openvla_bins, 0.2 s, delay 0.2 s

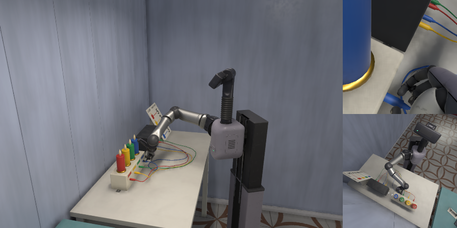R -174 314 1715, -48 87 13, 33 5 94, 9, tips 11 24 90, 15 54 92, 6 37 54, -8 35 48. Base. Camera 881, -1 -95 -31

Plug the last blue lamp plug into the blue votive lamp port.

150 102 115 129 154 137 89 128 127 128 128 130 128 128 128 130 128 128 129 128 128 128
